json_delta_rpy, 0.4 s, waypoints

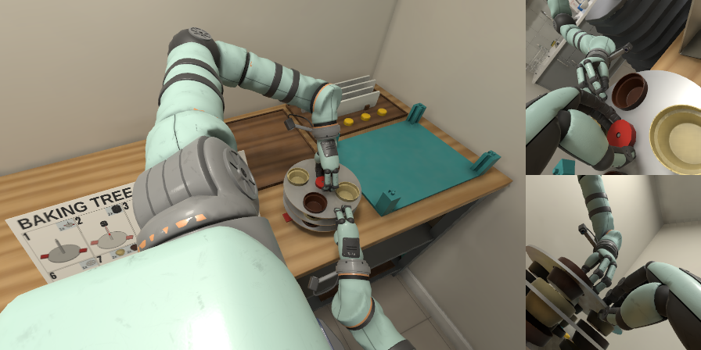R 311 300 105, 41 81 -41, 19 36 91, 0, tips 13 34 105, 18 46 105, 3 47 105. L 321 394 121, 0 0 -100, 12 99 0, 32, tips 13 -18 104, 18 -62 105, 4 -63 105. Base. Head 67 48. Camera 36 76 612, 24 61 -76, 92 -39 -2

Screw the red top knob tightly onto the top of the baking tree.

{"right": {"position": {"x": 0.2, "y": -0.6, "z": -0.1}, "rotation": {"roll": -0.2, "pitch": 0.1, "yaw": 0.0}, "thumb": {"thumb_x": 1.9, "thumb_y": 17.6, "thumb_z": -6.8}, "index": {"index_x": -1.2, "index_y": -9.9, "index_z": -4.0}, "middle": {"middle_x": 0.5, "middle_y": -5.2, "middle_z": -2.2}}, "left": {"position": {"x": 0.3, "y": 0.0, "z": -0.6}, "rotation": {"roll": 0.2, "pitch": -0.1, "yaw": -39.4}, "grip": 0.20, "thumb": {"thumb_x": 1.2, "thumb_y": -13.1, "thumb_z": -2.6}, "index": {"index_x": 0.0, "index_y": 7.8, "index_z": -1.1}, "middle": {"middle_x": -0.1, "middle_y": 5.2, "middle_z": -1.1}}}
